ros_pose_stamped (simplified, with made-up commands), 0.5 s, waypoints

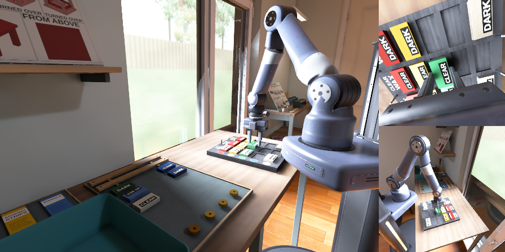R 154 -334 56, 0 0 -100, -71 71 0, 39. Base. Camera 603 597 395, -12 -96 -24, -99 13 -1
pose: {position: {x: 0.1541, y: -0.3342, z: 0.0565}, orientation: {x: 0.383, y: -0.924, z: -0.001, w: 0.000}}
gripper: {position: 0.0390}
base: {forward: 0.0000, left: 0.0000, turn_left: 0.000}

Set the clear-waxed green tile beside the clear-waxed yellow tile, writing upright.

pose: {position: {x: 0.1545, y: -0.3353, z: 0.0514}, orientation: {x: 0.383, y: -0.924, z: 0.000, w: 0.001}}
gripper: {position: 0.0300}
base: {forward: 0.0001, left: 0.0000, turn_left: 0.000}
